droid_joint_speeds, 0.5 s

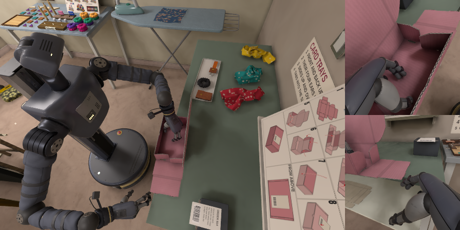R joints -16 50 17 117 89 -51 9, 451 -288 781, 10 68 -73, 98 7 20, 76, tips 15 4 127, 23 95 127, 6 95 125, -10 40 65, -21 39 59. L joints 62 25 -54 103 61 -89 40, 516 25 826, -26 -9 -96, -87 46 19, 49, tips 15 -15 124, 24 -79 126, 6 -80 126, -10 -40 66, -21 -39 60. Torso joints 533. Base. Camera 678 -343 1605, -19 53 -83, 96 27 -6

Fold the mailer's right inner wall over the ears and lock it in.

[0.20, -0.01, -0.17, 0.02, -0.06, 0.07, -0.05, 0.26, 0.001, 0.020, 0.000, 0.000, -0.014, 0.000, 0.000, -0.016, 0.000, 0.000, 0.000, 0.000, 0.000, 0.000, 0.000, 0.00, 0.00, 0.00, 0.00, 0.00, 0.00, 0.00, 0.45, 0.000, 0.000, 0.000, 0.000, 0.000, 0.000, 0.000, 0.000, 0.000, 0.000, 0.000, 0.000, 0.000, 0.000, 0.000, 0.000, 0.000, 0.000, 0.000]
